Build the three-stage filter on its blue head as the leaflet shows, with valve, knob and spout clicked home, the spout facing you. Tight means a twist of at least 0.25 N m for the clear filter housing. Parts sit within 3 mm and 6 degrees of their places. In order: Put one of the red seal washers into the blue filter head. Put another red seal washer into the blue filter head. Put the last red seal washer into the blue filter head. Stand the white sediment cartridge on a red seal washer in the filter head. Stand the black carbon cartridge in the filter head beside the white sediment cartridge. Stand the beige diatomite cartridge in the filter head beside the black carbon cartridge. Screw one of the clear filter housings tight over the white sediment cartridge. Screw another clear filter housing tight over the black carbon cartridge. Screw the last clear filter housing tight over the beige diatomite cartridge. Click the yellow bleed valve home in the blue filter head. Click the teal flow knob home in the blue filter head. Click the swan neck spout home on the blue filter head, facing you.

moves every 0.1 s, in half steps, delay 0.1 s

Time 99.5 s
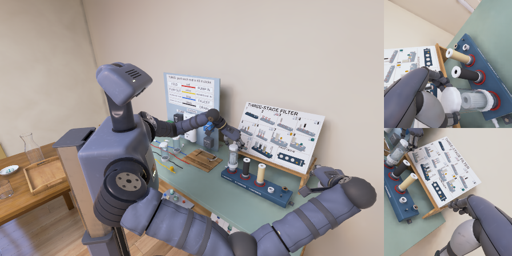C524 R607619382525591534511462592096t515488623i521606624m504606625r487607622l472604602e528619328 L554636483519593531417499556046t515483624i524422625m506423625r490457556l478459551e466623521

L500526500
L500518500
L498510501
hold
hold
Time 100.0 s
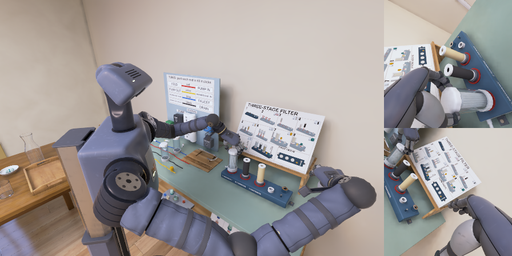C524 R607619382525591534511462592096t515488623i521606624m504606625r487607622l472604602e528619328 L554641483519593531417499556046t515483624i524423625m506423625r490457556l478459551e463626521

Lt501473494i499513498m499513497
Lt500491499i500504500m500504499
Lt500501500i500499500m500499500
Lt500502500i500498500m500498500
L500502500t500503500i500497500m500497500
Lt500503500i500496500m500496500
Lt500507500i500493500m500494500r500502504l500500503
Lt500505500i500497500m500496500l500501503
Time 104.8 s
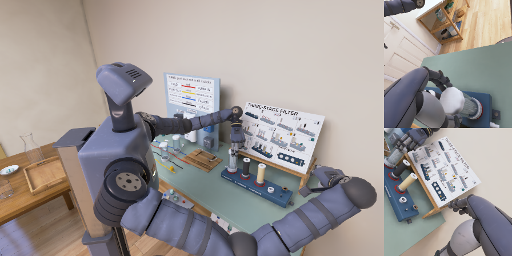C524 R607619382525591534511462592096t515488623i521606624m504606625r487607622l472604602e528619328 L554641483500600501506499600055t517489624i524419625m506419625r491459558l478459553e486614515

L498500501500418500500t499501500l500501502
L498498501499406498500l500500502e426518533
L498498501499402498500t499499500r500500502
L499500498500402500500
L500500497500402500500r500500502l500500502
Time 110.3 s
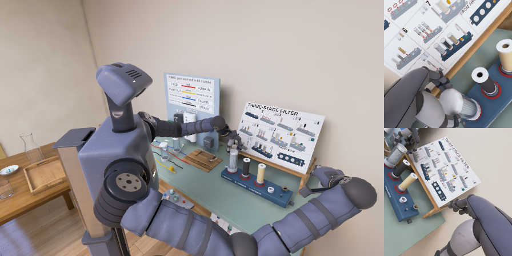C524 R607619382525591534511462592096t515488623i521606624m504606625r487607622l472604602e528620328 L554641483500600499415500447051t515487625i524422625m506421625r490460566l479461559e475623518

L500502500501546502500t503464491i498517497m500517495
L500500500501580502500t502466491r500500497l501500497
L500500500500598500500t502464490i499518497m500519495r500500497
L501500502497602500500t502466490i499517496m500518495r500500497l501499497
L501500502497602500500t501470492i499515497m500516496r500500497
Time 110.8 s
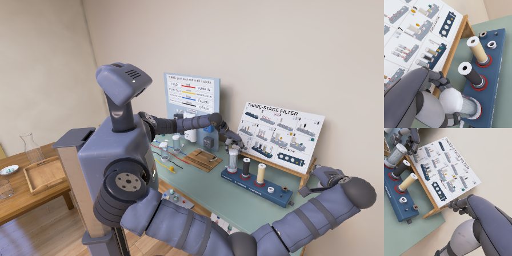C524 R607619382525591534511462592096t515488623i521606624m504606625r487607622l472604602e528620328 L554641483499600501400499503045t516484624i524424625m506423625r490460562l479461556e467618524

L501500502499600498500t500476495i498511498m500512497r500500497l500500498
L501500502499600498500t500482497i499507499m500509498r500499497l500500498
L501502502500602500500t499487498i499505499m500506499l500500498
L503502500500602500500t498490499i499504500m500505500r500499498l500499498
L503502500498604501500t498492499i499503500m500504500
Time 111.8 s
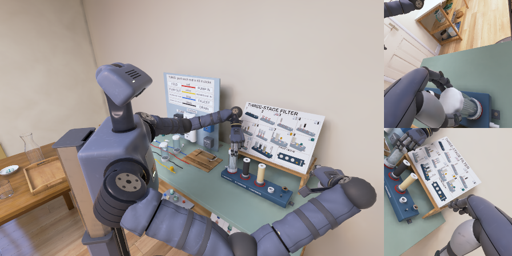C524 R607619382525591534511462592096t515488623i521606624m504606625r487607622l472604602e528620328 L554641483500600500512500599048t517486624i524423626m506423625r490459557l478459552e486614516

L503500500500496500500t499504500i500497500m500496500
L502500499501486502500t499504500i500496500m500496500
L500500500501472502500t499504500i500494500m500495500r500500502l500500502
L499500498500444500500t499502500r499499505l501501505
L497500500500418500500t499501500l500500504
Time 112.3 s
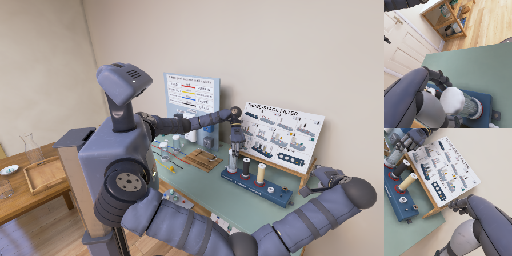C524 R607619382525591534511462592096t515488623i521606624m504606625r487607622l472604602e528620328 L555642483500600501497499600058t516491625i524417626m507417625r491460559l478460553e484614517

L497500503500406500500r499500503l500500503
L498498501499402498500r500501503l500500502
L499498498499402498500r500501503l501501503
L500500497500402500500r500500502
L500500497500402500500r500500502
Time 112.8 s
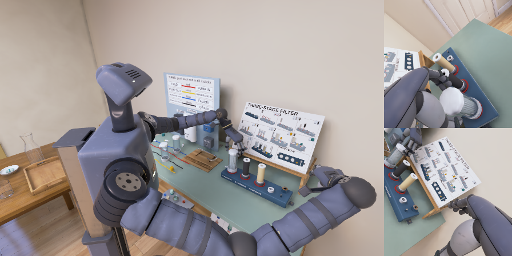C524 R607619382525591534511462592096t515488623i521606624m504606625r487607622l472604602e528620328 L554642484499600501422499562061t516491625i524415625m507416625r490460565l479461558e467615525

L499500498499402498500
L500500500499402498500l500499501
L502500499500402500500t499496500i500504500m500504500
L503500500500402500500t499495500i500505500m500505500
L503500500500408500500m500505500
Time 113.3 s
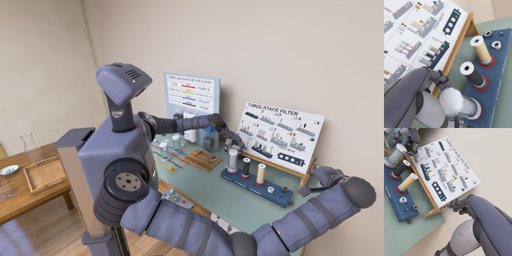C524 R607619382525591534511462592096t515488623i521606624m504606625r487607622l472604602e528620328 L554642483500600500402500479057t515490625i524417625m507418625r490460566l479461560e467618524

L500500500500442500500t500496500i500505500m500505500
L500498500501480502500t501500500i500502500m500501500
L498500501501502502500t501491499i499504499m500504499r500499499l500500499
L498500501501512502500t502477496i499510498m499510497r500500497l500500497
L500500500498544501500t503465491i498516497m499516495
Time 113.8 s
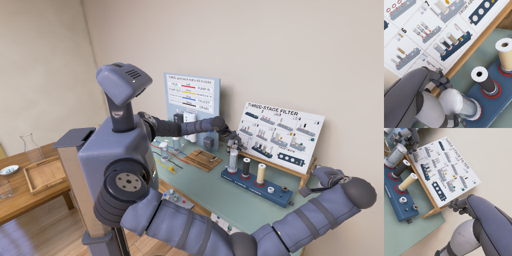C524 R607619382525591534511462592096t515488623i521606624m504606625r487607622l472604602e528620328 L554642483500600500414500449048t515486624i524423625m507422625r490460566l479461559e474622519

L500500500498578501500m499516495r500500497l501500497
L498500501500598500500t502464490i499517497m500518495r500500497l501499498
L501500502500602500500r500500497l501499498
L501500502500602500500t500468491i499516497m500517496r500500497l500500498
L501500502499602498500t499473494i498512498m500513497r500500497l500500498
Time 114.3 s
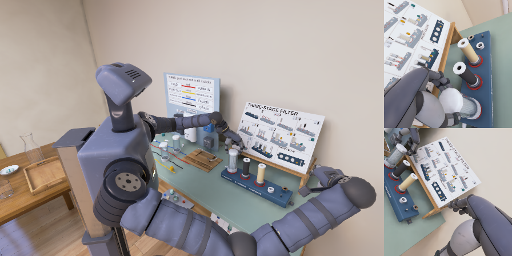C524 R607619382525591534511462592096t515488623i521606624m504606625r487607622l472604602e528620328 L554642483499600501402498521045t516484624i524425625m506424625r490460561l479460555e465616526

L501500502497602500500t499480496i499509499m500510498l500500498
L501500502498602501500t498485497i499506499m500508498r500499497l500499498
L504502502500602500500t497489498i499505499m500506499l500499498
L503502500499602498500t497492499i499503500m500505499
L503500500500602500500t496489499i499504500m500506499r500499499l500499499
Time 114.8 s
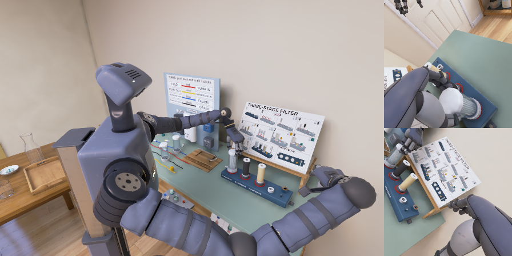C524 R607619382525591534511462592096t515488623i521606624m504606625r487607622l472604602e528620328 L554642483500600501457499590047t516485624i524424625m506423625r490459557l478459552e472615524

L504500502500596500500t497482497i499508499m500509498r499498500
L504500499498562501500t498473494i499513498m500513497
L504500499t498472493i499514497m500514496r499499499
L503500500500506500500m500515496r500499499
Lt497475495i498513498m499514497
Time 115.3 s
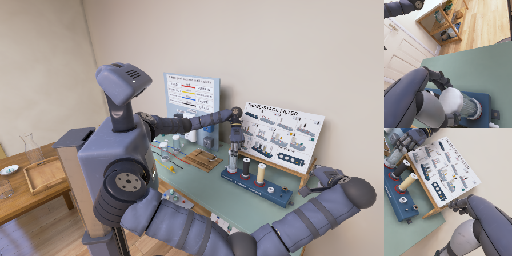C524 R607619382525591534511462592096t515488623i521606624m504606625r487607622l472604602e528620328 L554642484500600500510500599045t516484624i525424625m507423625r490458557l478458551e486614516

Lt497477495i498511498m499512497
Lt498484497i499508499m500509498
L504500499500502500500t499494499i500503499m500503499
Lt500501500i500499500m501499500
Lt500502500i500498500m500498500
L503500497501496502500t500503500i500497500m500497500
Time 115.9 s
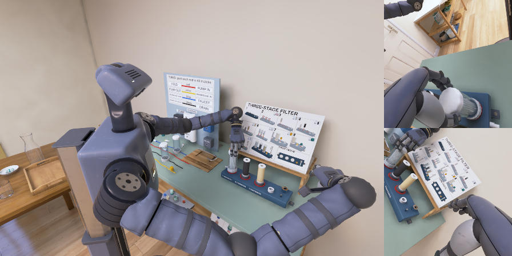C524 R607619382525591534511462592096t515488623i521606624m504606625r487607622l472604602e528620328 L554642484500600500512500599048t516485624i525423625m507422625r490457556l478458551e486614516

L502500499501486502500t499504500i500496500m500496500
L500500500500472500500t499506500i499494500m500495500r500502503l501502502
L498500501500444500500t499504500r500501503l500501503
L498500501500418500500t500502500m499498500r500502507l501502506
L497500500500406500500t500499500
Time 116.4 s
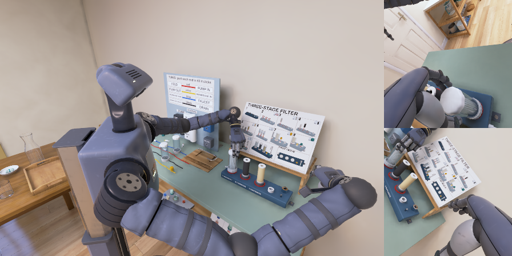C524 R607619382525591534511462592096t515488623i521606624m504606625r487607622l472604602e528620328 L554642483500600501489499599060t515491624i524416625m507416626r490459558l479460553e481615518

L499498498500404500500t500499500r500500504l500500503e427492538
L499498498500402500500r500500502l500500502
L499500498500402500500r500500502l500500502
L500500497499402498500
L502500499499402498500
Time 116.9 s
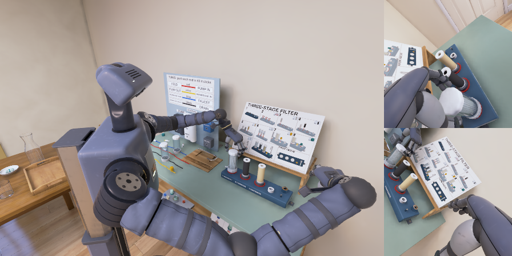C524 R607619382525591534511462592096t515488623i521606624m504606625r487607622l472604602e528620328 L554642484499600501417498555060t515491624i524416625m506416626r490459564l478460558e465613527

L500500500500402500500
L500500500500402500500t500496500i500504500m500504500r500501501
L503498500500402500500t500495500i500505500m500505500
L503500500500408500500t500495500i500505500m500505500
L502500499500442500500t500496500i500505500m500505500
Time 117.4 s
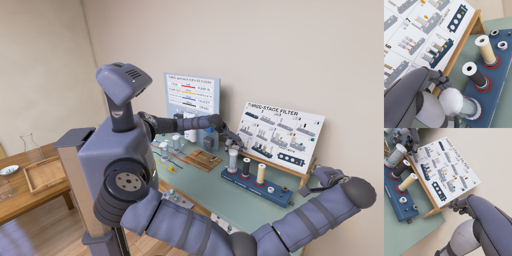C524 R607619382525591534511462592096t515488623i521606624m504606625r487607622l472604602e528620328 L554642483499600499405499470055t515488624i524418625m506419626r490460566l478461559e469618523

L500500500501480502500t500499500i500501500m500501500
L498500501501500502500t501490499i499504500m500505499r500499499l500500499
L498500501501512502500t502476496i499510499m500511497r500500497l500500498
L500500500501544502500t503464491i498516497m500517495l501500497
L500500500500578500500t502466491r500500497
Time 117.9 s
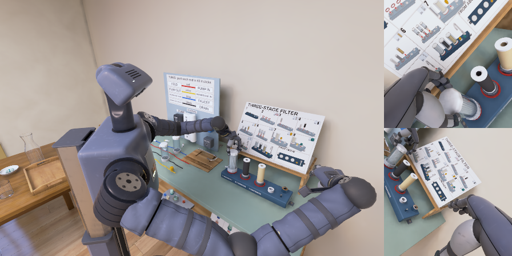C524 R607619382525591534511462592096t515488623i521606624m504606625r487607622l472604602e528620328 L554642483500600500413500450047t516485624i524423625m506422625r490460565l478460558e474620520

L500500500498598501500t502464489i498517496m500519494r500500497l501499498
L500500503498602501500t502467491i499516497m500517495r500500497l501500498
L501500502499602498500t501471493i499514497m500515496r500500497l500500498
L501500502499602498500t500477495i499511498m500512497r500500497l500500498
L501500502499602498500t499483497i499508499m500509498l500500498
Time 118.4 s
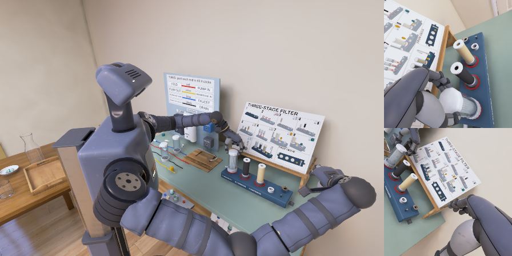C524 R607619382525591534511462592096t515488623i521606624m504606625r487607622l472604602e528620328 L554642483499600501405499530045t516484625i524424625m506423625r490460561l479460555e464613527

L503502500500602500500t498487498i499506499m500507499r500499497l500499498
L503500500500602500500t497490498i499504499m500505499l500499498
L503500500498602501500t497491499i499503500
L504502502498602501500t497487498i499505499m500507498r500499499l500499499
L503500500500596500500t498488499m500506499
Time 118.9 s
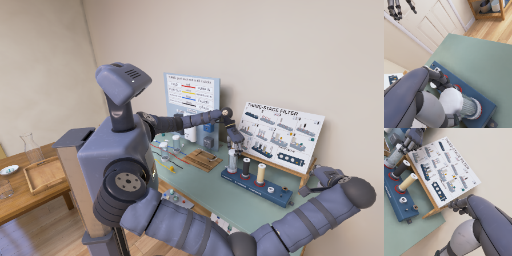C524 R607619382525591534511462592096t515488623i521606624m504606625r487607622l472604602e528620328 L554642483500600501466499594047t517485624i524424625m506423625r490459557l478459552e475614522

L503500500500564500500t499496500i500502500m500502500
L504500499500528500500t500501500i500499500m500499500r500501500l500501501
L503500500500506500500t499503500i500498500m500498500
L502500499500496500500t498504500i500497500m500497500
L502500499498486501500t499504500i500496500m500496500
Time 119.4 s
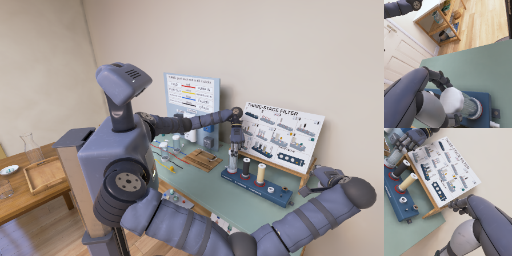C524 R607619382525591534511462592096t515488623i521606624m504606625r487607622l472604602e528620328 L554642483501600501512499599050t518487625i524422625m506422625r491460557l478459552e486613516

L500500500500472503500t499504500i500495500m500495500r500500502l500500502
L498500501501444502500r500499505
L498500501502418499500t499501500r500500505l501501505
L497500500499406498500
L497498500499404498500r500500502l500500503
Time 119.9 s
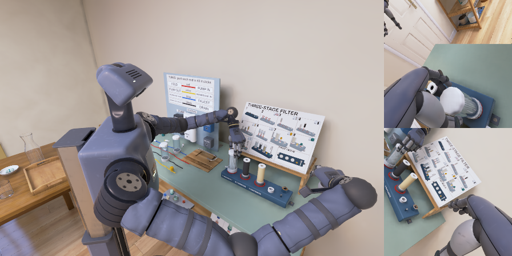C524 R607619382525591534511462592096t515488623i521606624m504606625r487607622l472604602e528620328 L554642483499600501473498596060t516491625i524416625m506416625r491459561l478460555e477614521

L500498500500402500500r500500502l500500502
L500500497500402500500l500500502
L500500497499402498500r499500502
L499500498499402498500r499500502
L500500500498402501500l500501501
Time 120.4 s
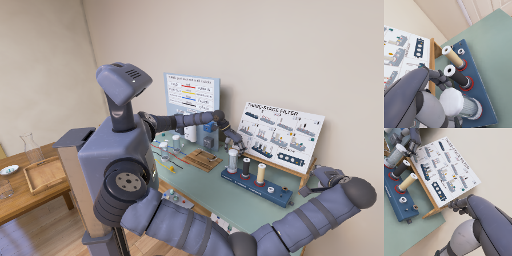C524 R607619382525591534511462592096t515488623i521606624m504606625r487607622l472604602e528620328 L554642483499600501408499540060t516491625i524416625m506416625r490460564l478460559e463613527

L502500499500402500500t499496500i499505500m500504500
L503500500500402500500m500505500
L502498499500408500500t500496500i500505500m500505500
L500498500500442500500t500496500i500505500m500505500
L500500500501480502500t500496500m500504500
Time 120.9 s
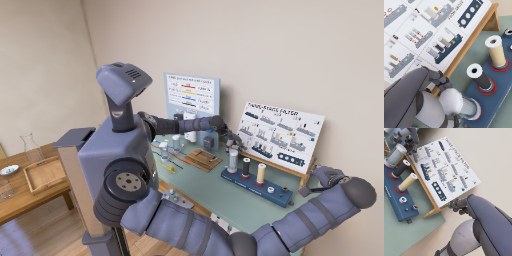C524 R607619382525591534511462592096t515488623i521606624m504606625r487607622l472604602e528620328 L554642483500600499411500455052t515488625i523421625m506420626r490460566l478461560e472619521

L498502501501500502500t500496500m500501500
L498500501501510502500t501488498i500505499m500506498r500500499l501500499
L498502501501544502500t502475495i499511498m499512496r500500497l501500497
L498502501498580501500t502465490i498517496m499518494e447466539
L498500501498598501500r500500497
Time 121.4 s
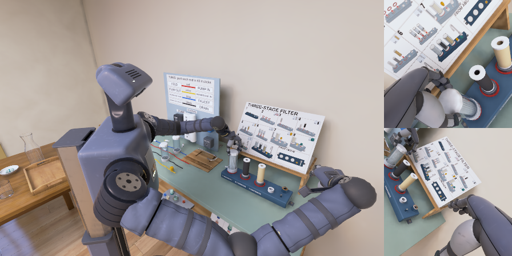C524 R607619382525591534511462592096t515488623i521606624m504606625r487607622l472604602e528620328 L554642483499600500409499459046t516485624i524424625m506423625r490460565l479461559e472619521

L500500503500602500500t501465490i499518496m500518495r500500497l501499497
L500500503499602498500t500467491
L503500503499602498500t499471492i499515497m500515496r500500497
L503500503499600498500t498477495i498512498m500512497r500499497l500500498
L503500503500602500500t498483497i498508499m500509498l500500498
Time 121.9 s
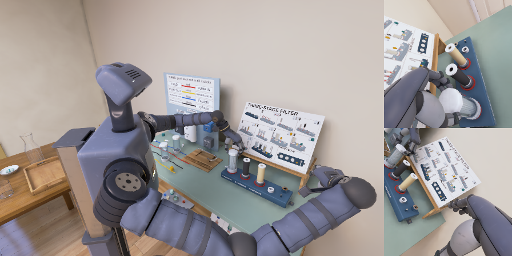C524 R607619382525591534511462592096t515488623i521606624m504606625r487607622l472604602e528620328 L554642483499600501412499547045t517484624i524425625m506423625r490460560l479460555e464612528

L503500503500602500500t497487498i499506499m500507499r500499497l500500498
L504502502498602501500t497490499i500505500m500506500l500499498
L504502502498602501500t496491499m500505500r500499498
L504500502500596500500t496486498i499507499m500507498l500499499
L506500501500562500500t497480496i499510498m500510497r500498499l500499499
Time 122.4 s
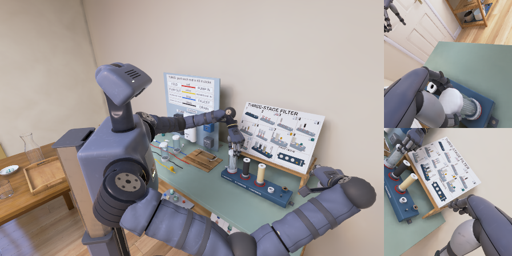C524 R607619382525591534511462592096t515488623i521606624m504606625r487607622l472604602e528620328 L554642483500600501483499599047t517485624i524424625m507423626r490459557l478459552e479613520

L506500501500526500500
Lt497478496i498511498m499511497
Lt497477495i498512498m499512497
L504500499t497483497i499509499m499509498
Lt499494500i500503500m500503500
